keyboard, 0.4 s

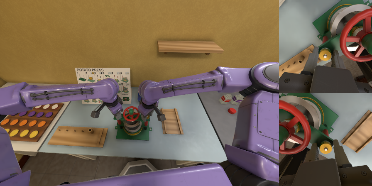R 42 473 244, 0 100 0, 73 0 68, 39. L -128 473 253, 0 100 0, 67 0 -74, 34. Base. Head -6 49. Camera 670, 0 75 66, 100 0 0

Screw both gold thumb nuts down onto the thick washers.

R> r1 s1 e28 L> q28 z10
